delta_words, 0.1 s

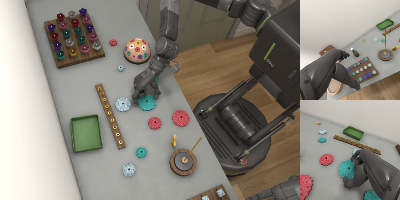R 77 961 514, 16 91 -39, -92 0 -39, 42, tips 15 8 118, 15 86 119, 6 43 74, -10 40 66, -22 39 60. L 364 685 118, -3 100 8, 92 0 39, 96, tips 15 12 123, 21 -106 124, 4 -106 125, -13 -107 122, -28 -104 102. Camera 978, 8 88 47, 100 -9 0

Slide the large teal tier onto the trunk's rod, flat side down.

R down 5 tipaway 0 open 1t500499501i500500500m500500500r500501501l501500499 L right 0
